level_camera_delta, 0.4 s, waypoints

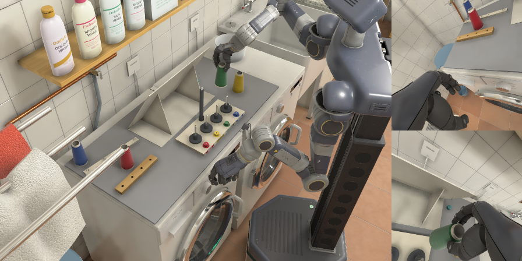R 115 994 1418, 0 100 0, -58 0 81, 33, tips 15 23 124, 24 71 125, 6 71 125, -10 42 56, -22 42 51. L 106 1119 895, 0 100 0, 98 0 18, 51, tips 15 -14 124, 24 -80 125, 7 -80 125, -10 -40 66, -21 -39 60. Base. Camera 1229, 0 70 72, 100 0 0

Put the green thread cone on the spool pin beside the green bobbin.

R479514387500463500485t502515497i499493499m500493498r500500500l500500499 L500500499500500500499t500500500i500500500m500500500r500500499l501500500 B500500500
